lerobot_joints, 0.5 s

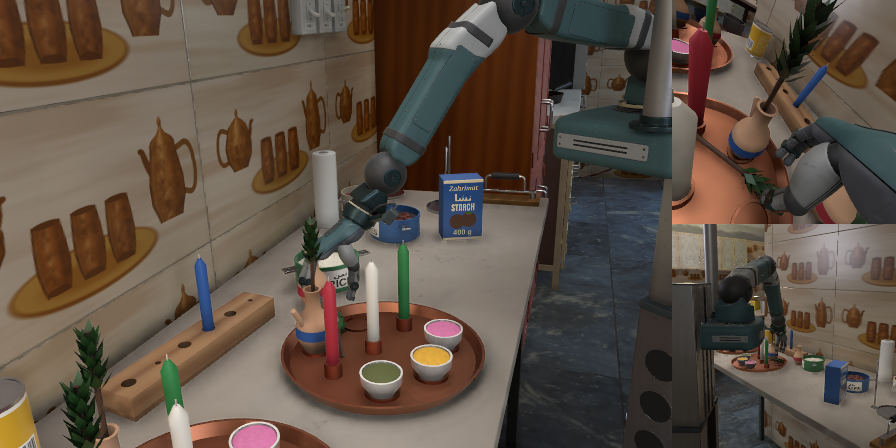R joints -75 67 79 -1 15, 214 654 74, -16 4 -99, 46 89 -4, 44, tips 15 17 125, 24 77 126, 7 76 125. Torso joints 872. Base. Camera -613 1127 529, 82 -48 -32, -52 -85 -5
{"j1.pos": -74.8, "j2.pos": 66.7, "j3.pos": 78.8, "j4.pos": -1.1, "j5.pos": 15.4, "grip.pos": 46, "thumb_x.pos": 14.7, "thumb_y.pos": 17.2, "thumb_z.pos": 124.6, "index_x.pos": 24.0, "index_y.pos": 76.5, "index_z.pos": 125.6, "middle_x.pos": 6.7, "middle_y.pos": 75.8, "middle_z.pos": 125.2, "t1.pos": 871.9, "forward.pos": 0.0, "left.pos": 0.0, "turn_left.pos": 0.0}

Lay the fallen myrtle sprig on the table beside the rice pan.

{"j1.pos": -74.7, "j2.pos": 68.3, "j3.pos": 77.8, "j4.pos": -1.9, "j5.pos": 15.4, "grip.pos": 46, "thumb_x.pos": 14.8, "thumb_y.pos": 16.9, "thumb_z.pos": 124.6, "index_x.pos": 23.9, "index_y.pos": 76.6, "index_z.pos": 125.6, "middle_x.pos": 6.7, "middle_y.pos": 76.0, "middle_z.pos": 125.2, "t1.pos": 871.9, "forward.pos": 0.0, "left.pos": 0.0, "turn_left.pos": 0.0}
